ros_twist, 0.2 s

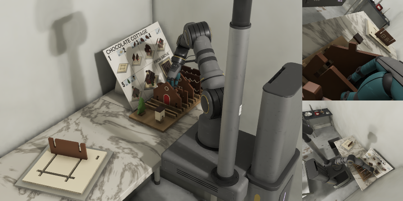R 400 -223 80, 0 0 -100, 1 100 0, 4, tips 13 31 104, 19 48 105, 4 48 105. Base. Camera -429 988 946, 53 -66 -53, -79 -61 -3

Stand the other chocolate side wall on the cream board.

twist: {linear: {x: 0.000, y: 0.000, z: 0.000}, angular: {x: 0.00, y: 0.00, z: 0.00}}
gripper: {position: 0.000}
thumb: {thumb_x: 0.000, thumb_y: 0.000, thumb_z: 0.000}
index: {index_x: 0.000, index_y: 0.000, index_z: 0.000}
middle: {middle_x: 0.000, middle_y: 0.000, middle_z: 0.000}
cmd_vel: {linear: {x: 0.000, y: 0.000}, angular: {z: 0.00}}
